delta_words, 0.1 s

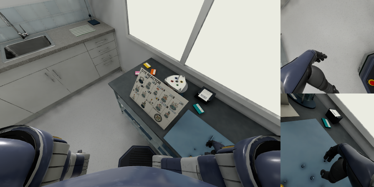R 436 706 55, 0 100 1, 46 -1 89, 32, tips 15 23 124, 24 70 125, 7 70 125, -10 40 66, -22 39 59. L -466 977 -57, 43 81 -40, 71 -57 -41, 96, tips 15 12 123, 21 -106 124, 4 -106 125, -13 -107 122, -28 -104 102. Base. Camera 1571, 0 82 57, 100 0 0

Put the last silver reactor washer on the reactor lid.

R right 5 down 15 near 43 tipaway 0 open 1t500499500r500500500l500500500 L right 0 B500500500
